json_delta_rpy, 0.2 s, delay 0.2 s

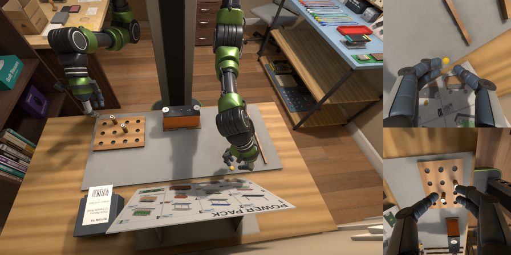R 449 -321 165, 0 0 -100, -100 -1 0, 32, tips 0 -25 146, 12 24 147, -12 24 146. L 685 184 63, 0 0 -100, 64 77 0, 24, tips 0 21 146, 12 -19 146, -12 -20 147. Base. Camera 904 -34 688, -54 9 -84, 12 99 3

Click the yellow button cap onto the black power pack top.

{"left": {"position": {"x": 0.1, "y": 0.0, "z": -13.1}}}
